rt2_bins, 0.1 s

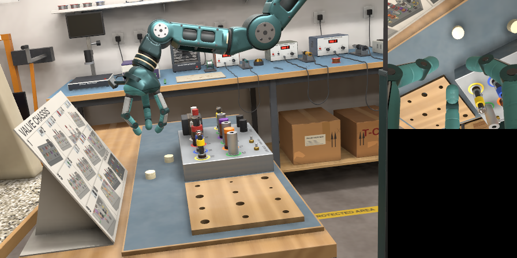R 632 59 160, -1 0 -100, -86 -51 1, 41, tips 0 -29 153, 25 14 153, -25 14 153. Base. Camera 550 1198 452, -3 -96 -26, -99 6 -10

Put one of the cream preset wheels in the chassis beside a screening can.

0 130 125 114 128 128 123 184 128 128 128 128 128 128 128 128 128 128 128 128
